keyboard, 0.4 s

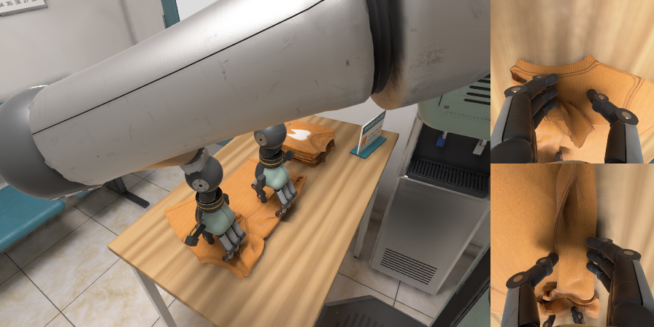R 30 586 571, 0 100 0, 81 0 -59, 44, tips 0 -31 144, 23 30 146, 0 30 147, -23 30 147. L -112 591 441, 1 100 0, -85 0 53, 44, tips 0 32 145, 23 -29 147, 0 -30 146, -23 -30 147. Base. Camera 618, -5 61 79, 100 8 0

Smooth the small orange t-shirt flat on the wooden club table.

R> f1 L> f1 w2 x1
